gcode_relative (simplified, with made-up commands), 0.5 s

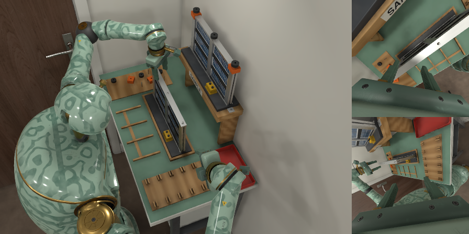R 433 -140 326, -3 70 -71, 4 -71 -70, 69. L 452 377 240, 8 1 -100, -76 -64 -7, 58. Base. Camera 176 -625 1259, 20 58 -79, 95 -32 1

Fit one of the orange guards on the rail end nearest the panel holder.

T2 G91 G1 X-0.1 Y62.0 Z2.0 A-1.1 B1.6 C20.3 S57.7
